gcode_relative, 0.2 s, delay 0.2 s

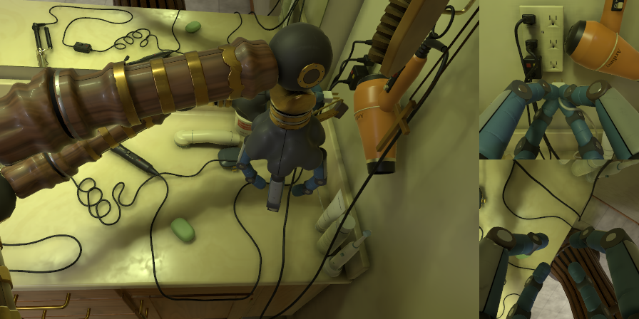R 610 -247 302, -5 -12 -99, -100 -2 5, 48, tips 0 -34 179, 34 0 179, 0 34 179, -33 1 179. L 825 -272 342, 32 -95 0, -67 -22 71, 2, tips 0 11 176, 11 0 175, 0 -11 176, -11 -1 176. Base. Camera 266 -212 852, 56 8 -82, 28 -96 10

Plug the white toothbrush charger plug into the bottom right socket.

T1 G91 G1 X-0.2 Y-0.5 Z0.0
T2 G91 G1 X11.6 Y-18.8 Z3.7 A0.0 B0.0 C0.0 S0.0
